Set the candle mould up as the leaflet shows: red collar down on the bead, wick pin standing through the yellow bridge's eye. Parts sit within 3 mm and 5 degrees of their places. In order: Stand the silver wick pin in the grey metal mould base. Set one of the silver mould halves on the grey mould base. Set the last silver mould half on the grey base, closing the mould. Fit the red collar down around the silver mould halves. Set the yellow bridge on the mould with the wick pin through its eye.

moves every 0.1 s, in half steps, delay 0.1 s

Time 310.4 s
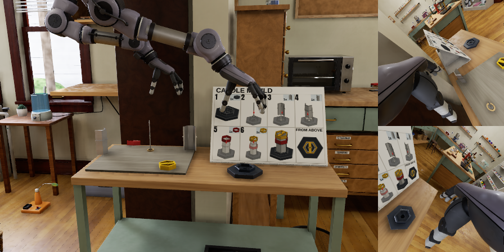C513 R536549509500600500599500485096t515488623i526605624m505606625r484606622l460602603e436474521 L472549606500600500401500515096t515512623i526395624m505394625r484394622l460398603e370480606

hold
Rm500498500
Rm500481499r501490501l500498501
Rm500456485r504458494l505476507
Rm500444462r505437467l511447495
Ri500499500m500458456r504448447l512439467
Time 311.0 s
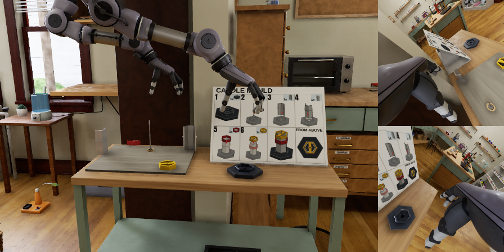C513 R536549509500600500599500485086t515488623i526605624m505574618r486579621l463588609e436474521 L472549606500600500401500515096t515512623i526395624m505394625r484394622l460398603e370480606

Rm500481468r501476456l507460453
Rr500495478l502488465
Ri500501500m500499493r500499493l499501484
Ri500499501m500500495r500500495l500501494
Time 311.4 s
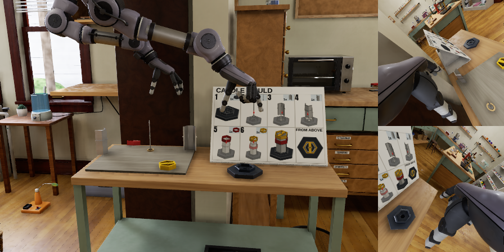C513 R536549509500600500599500485071t515488623i526604625m505544579r489539571l473537564e436474521 L472549606500600500401500515096t515512623i526395624m505394625r484394622l460398603e370480606

R495500489t500503501i499492501
R487498472497502501500t500507501i499488501l500500498
R474496452494502501500t500510501i499488500
R465494436492502502500t500511501i499489496
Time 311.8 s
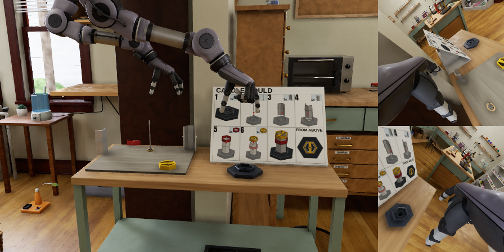C513 R534548505500600498599500484062t515493624i525595626m505544574r489540566l473538560e434475520 L472549606500600500401500515096t515512623i526395624m505394625r484394622l460398603e370480606

R452494423490504501500t500510498i499490491
R441494416489504502500t500511493i499490487
R426492408486504503500t500511489i499491488
R421490412484502502500t500510486i499490493
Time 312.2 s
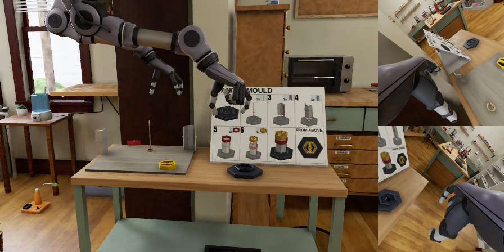C513 R522547487499600491598500482040t515507621i524580615m505544574r489540566l473538560e424481515 L472549606500600500401500515096t515512623i526395624m505394625r484394622l460398603e370480606

R416490421483500503500t500510490i499490497
R410488429483500503500t500510494i499490499
R403486436483500503500t500511498i499490499
R399484443482498505500t500510500i499495500
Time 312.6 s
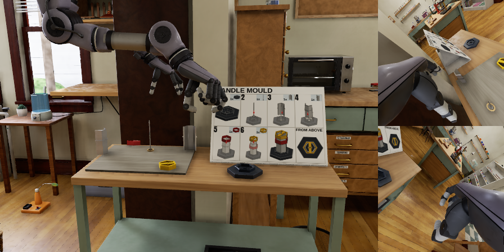C513 R503544470497598479598498481021t515520609i523568610m505544574r489540566l473538560e407487508 L472549606500600500401500515096t515512623i526395624m505394625r484394622l460398603e370480606

R395482452481496504500t500510500i499495500
R390482464481496504500t500498499i500499499m500500499r500500499l500500499
R388482477482494505500t501498499i500496498m500500497r500500497l500500497
R389482487482494505500t500496500i500499500m500500501r500500499l500499500
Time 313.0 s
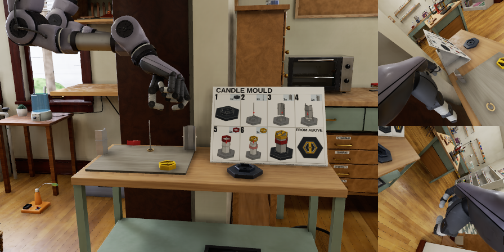C513 R479539459496594465599499485011t515527608i522563609m505544574r489540566l473538559e384488503 L471549606500600500401500515096t515512623i526395624m505394625r484394622l460398603e370480606

R397484497483494503500t500502500m500500501r500500501l500500501
R412486507486492503500t500504500
R434490509489494502500t500505500
R453494510493496503500t500501500i500499500
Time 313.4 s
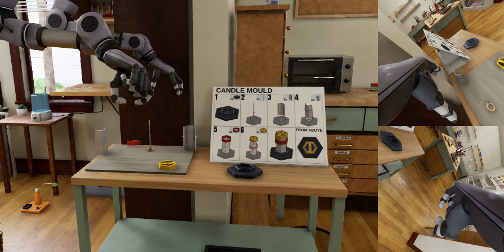C513 R458535459496589454600499490010t516528608i522562609m505544574r489540566l473537559e361483504 L471549606500600500401500515096t515512623i526395624m505394625r484394622l460398603e370480606

R471496507496498502500t500502499i500497499m500500498r500500498l500500499
Rt500501500i500501500m500500501r500500499l500499500
Rt500501500i500499500m500500501l500499500
Rt500502501i500502501m500500501r500500501l500500501
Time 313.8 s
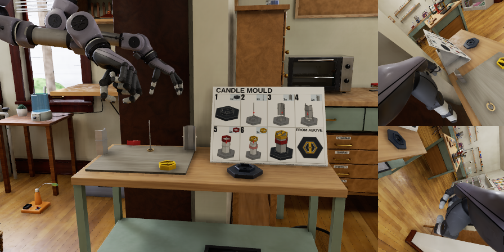C513 R453535459496587452600500492007t516530608i522561609m505544574r489540565l473537559e354481505 L472549606500600500401500515096t515512623i526395624m505394625r484394622l460398603e370480606

R500500500l500501500
Ri500501500
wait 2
B499500501
B496497508
B489493520
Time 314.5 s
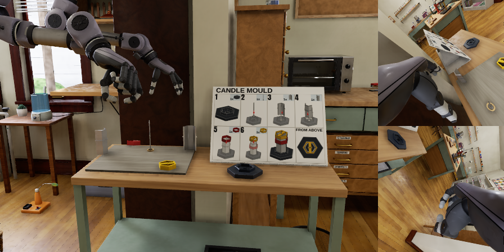C513 R453535460496588452600500492006t516532609i522562609m505544574r489540566l473538559e354481505 L471549606500600500401500515096t515512623i526395624m505394625r484394622l460398603e370480606

B482489534
B475484546
B469480556
B466478563
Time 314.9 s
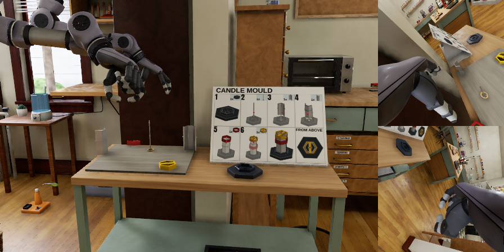C513 R455535463501587451600500503006t516532609i522562609m505544574r489540566l473538559e352481499 L456549611500600500400500504096t515512623i526395624m505394625r484394622l460398603e358480600

B463475571
B461474574
B461474573
B462474572
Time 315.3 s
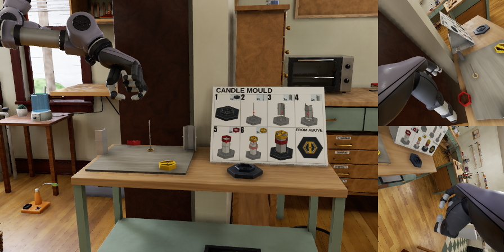C513 R457535471512587453597500525006t516532609i522562609m505544574r489540566l473538559e349481484 L426549615500600500402500482096t515512623i526395624m505394625r484394622l460398603e334480584

B465476566
B468479561
B472482552
B479486540
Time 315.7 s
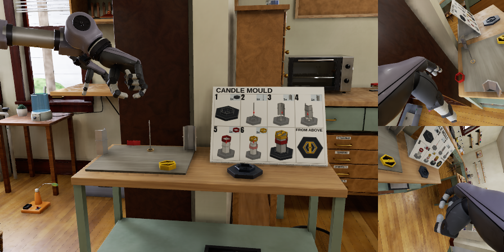C513 R457535477521587456590500543006t516532609i522562609m505544574r489540566l473538559e349481469 L398549613500600500407500463096t515512623i526395624m505394625r484394622l460398603e313480564

B485491528
B492496515
B499500507
B504504511
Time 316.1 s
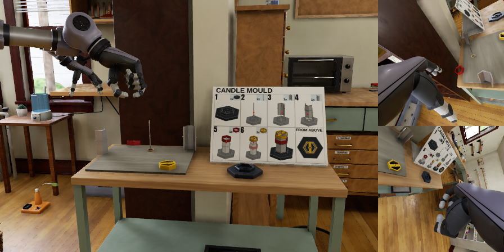C513 R457535480524587458587500550006t516532609i522562609m505544574r489540566l473538559e350481462 L388549611500600500410500456096t515512623i526395624m505394625r484394622l460398603e306480553

B506509524
B508514539
B511519551
B513522560
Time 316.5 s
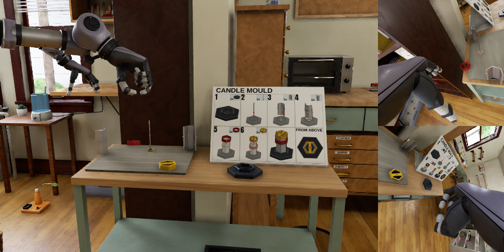C513 R462535495528587460582500558006t516532609i522562609m505544574r489540566l473538559e356481466 L382549620500600500415500448096t515512623i526395624m505394625r484394622l460398603e305480554

B514524566
B515526573
B516527574
B516527572
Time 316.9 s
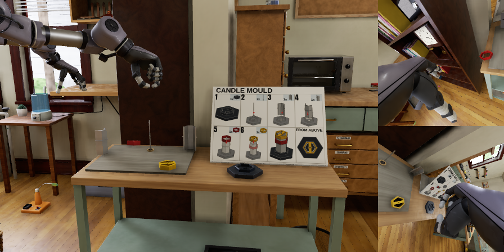C513 R467535533535587467568500573006t516532609i522562609m505544574r489540566l473538559e368481482 L362549638500600500427500431096t515512623i526395624m505394625r484394622l460398603e301480558

B515526571
B514524566
B512521558
B510517547
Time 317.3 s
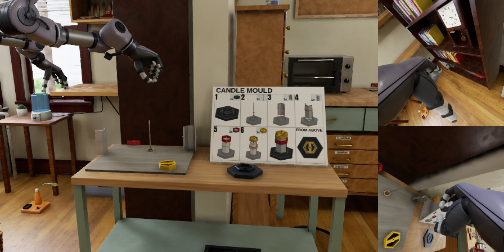C513 R463535571542587475551500586006t516532609i522562609m505544574r489540566l473538559e378481501 L339549652500600500443500418096t515512623i526395624m505394625r484394622l460398603e296480561

B508513537
B506508524
B503504511
hold
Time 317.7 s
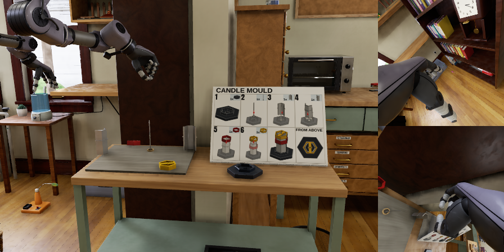C513 R459535589544587479542500591006t516532609i522562609m505544574r489540566l473538559e381481512 L328549657500600500452500412096t515512623i526395624m505394625r484394622l460398603e293480562

hold
hold
hold
hold
R500506500 L500506500
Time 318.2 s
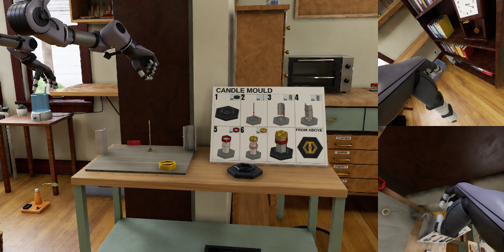C513 R459535589544587479542500591006t516532609i522562609m505544574r489540566l473538559e382481512 L328549657500600500452500413096t515512623i526395624m505394625r484394622l460398603e293480562

R500516500e500516500 L500516500e500516500
R500528500e500532500 L500528500e501532498
R500540500e500542500 L500540500e500540500
R500550500e500542500 L500550500e499542502
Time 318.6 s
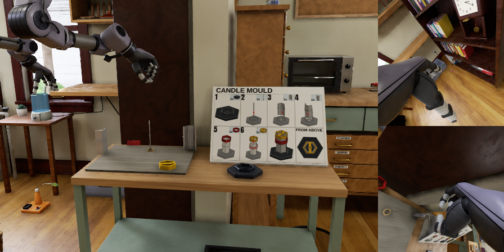C513 R459538589544588479542500591006t516532609i522562609m505544574r489540566l473538559e382484512 L328552657500600500452500412096t515512623i526395624m505394625r484394622l460398603e293483562

R500550500e500542500 L500548500e499542502
R500546500e500540500 L500544500e499542502
R500542500e500540500 L500542500e499540502
R500538500e500540500 L500538500e500540500
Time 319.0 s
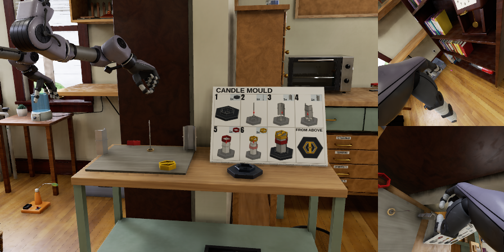C513 R459549589544587479542500591006t516532609i522562609m505544574r489540566l473538559e382493512 L328563657500600500452500412096t515512623i526395624m505394625r484394622l460398603e293492562

R500536500e500540500 L500536500e500540500
R500540500e500540500 L500542500e500542500
R500542500e500542500 L500542500e500542500
R500540500e500542500 L500540500e500542500
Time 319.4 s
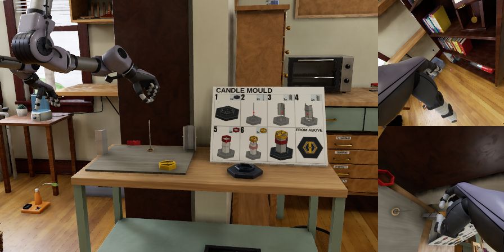C513 R459558589544588479542500591006t516532609i522562609m505544574r489540566l473538559e382502512 L328572657500600500452500412096t515512623i526395624m505394625r484394622l460398603e293501562

R500542500e500542500 L500542500e500542500
R500540500e500540500 L500540500e500542500
R500536500e500540500 L500536500e500540500
R500528500e499538497 L500530500e501538496
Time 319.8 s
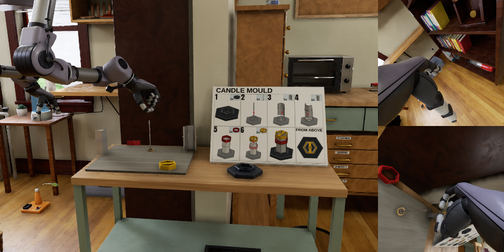C513 R459567589544587479542500591006t516532609i522562609m505544574r489540566l473538559e382512512 L328581657500600500452500412096t515512623i526395624m505394625r484394622l460398603e293511562

R500518500e499528497 L500518500e502528497
hold
R500500500
hold
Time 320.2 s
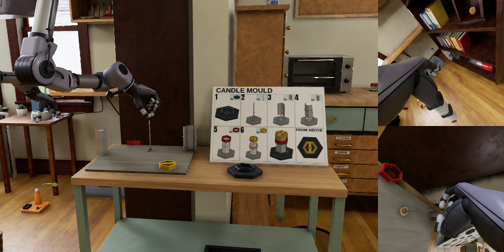C513 R459571589544587479542500591006t516532609i522562609m505544574r489540566l473538559e382518512 L328585657500600500452500412096t515512623i526395624m505394625r484394622l460398603e293516561

hold
hold
R495502508500498500500
R488502514500496500500
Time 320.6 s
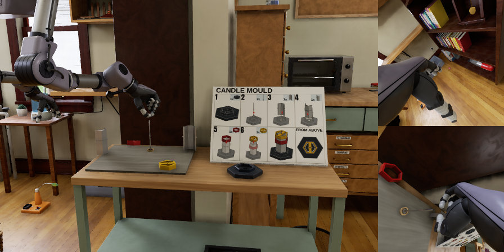C513 R459571589544587479542500591006t516532609i522562609m505544574r489540566l473538559e382517512 L328585657500600500452500412096t515512623i526395624m505394625r484394622l460398603e293516562

R491502511500496500500
hold
hold
hold
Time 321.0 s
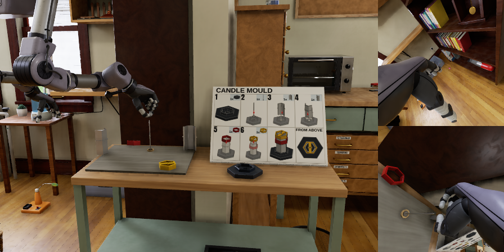C513 R457571590544587480540500592006t516532609i522562609m505544574r489540566l473538559e380518514 L328585657500600500452500412096t515512623i526395624m505394625r484394622l460398603e293516562

hold
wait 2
R501518496
R500534493502500501500
R499540494
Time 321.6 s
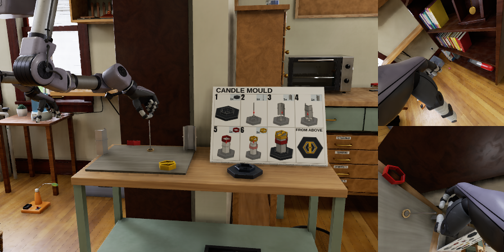C513 R457574590544588480540500592006t516532609i522562609m505544574r489540566l473538559e380518514 L328585657500600500452500412096t515512623i526395624m505394625r484394622l460398603e293516562

R500534500
R501520503
hold
hold
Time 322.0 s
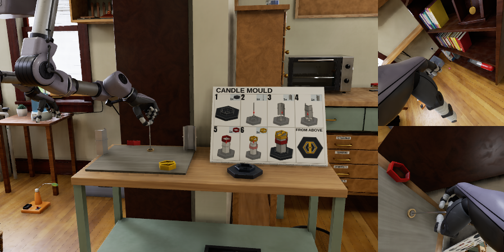C513 R457580590544588481540500592006t516532609i522562609m505544574r489540566l473538559e381518514 L328585657500600500452500412096t515512623i526395624m505394625r484394622l460398603e293516562

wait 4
Rt500503500i500497500
R501500498t500505500i500495500
hold
Rt500503500i500495500
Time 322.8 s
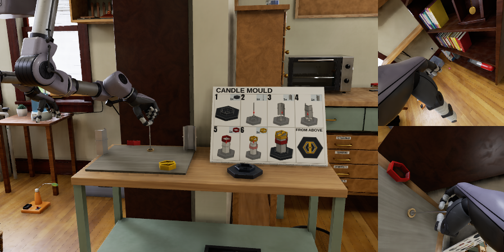C513 R457580590544588481540500592001t516535609i522558610m505544574r489540566l473538559e381518514 L328585657500600500452500412096t515512623i526395624m505394625r484394622l460398603e293516562

Rt500503500i500495500
Ri500495500
Rt500504500i500495500
Rt500501499i500499499
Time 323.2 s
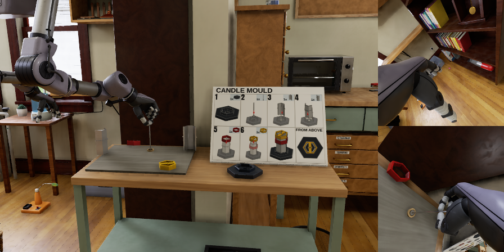C513 R457580590544588481540500592000t516537609i521553610m505544574r489540566l473538559e381518514 L328585657500600500452500412096t515512623i526395624m505394625r484394622l460398603e293516562

Rt501503497i500497497m500500498r500500498l500500498
Rt501503497m500500497r500500497
Rt501505498i500496498m500500497l500500497
Rm500500497r500500497
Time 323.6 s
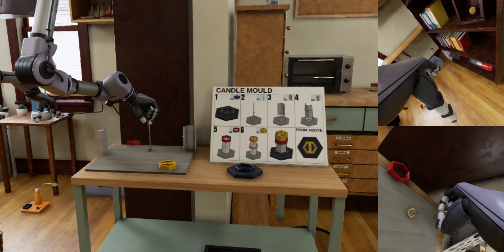C513 R457580590544588481540500592000t516538608i521553609m505544572r489540564l473538558e381518514 L328585657500600500452500412096t515512623i526395624m505394625r484394622l460398603e293516562

R500496500m500500497r500500497l500500498
R500488500m500500497l500500498
R500482500m500500497r500500497l500500498
R500480500
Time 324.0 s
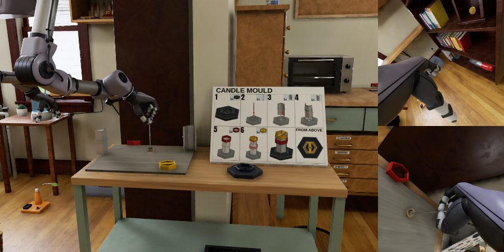C513 R457578590544588481540500592000t516539608i521553609m505544569r489540561l473538555e381518514 L328585657500600500452500412096t515512623i526395624m505394625r484394622l460398603e293516562

R500480500m500500497r500501498l500501498
R500482500
R500486500
Ri500496498m500501499r500501499l500501499
